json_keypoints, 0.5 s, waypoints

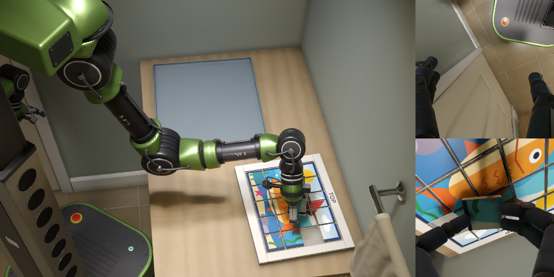R 289 -700 857, 20 -14 -97, 92 35 14, 38, tips 0 -28 128, 12 27 130, -12 27 131. L 156 225 764, 21 1 -98, -98 -5 -21, 126, tips 0 75 145, 12 -74 147, -12 -74 147. Base. Camera -559 -908 2253, 53 31 -79, 51 -86 0
{"right": {"points": [264.8, -683.5, 973.8, 262.1, -710.3, 853.4, 315.6, -689.8, 861.5], "thumb": [0.0, -27.5, 128.5], "index": [11.5, 27.4, 130.4], "middle": [-11.5, 27.5, 130.5]}, "left": {"points": [131.2, 223.8, 880.9, 85.0, 221.6, 748.3, 227.7, 229.0, 778.9], "thumb": [0.0, 75.2, 145.4], "index": [11.5, -74.1, 146.5], "middle": [-11.5, -74.1, 146.5]}, "base": [0.0, 0.0, 0.000]}

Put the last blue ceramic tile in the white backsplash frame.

{"right": {"points": [243.1, -772.8, 957.9, 227.2, -787.2, 837.8, 259.7, -758.9, 837.9], "thumb": [0.0, -22.5, 126.5], "index": [11.5, 23.6, 129.0], "middle": [-11.5, 23.5, 129.4]}, "left": {"points": [131.3, 223.7, 881.0, 85.0, 221.5, 748.3, 227.7, 229.0, 778.9]}, "base": [-0.1, 0.0, 0.000]}
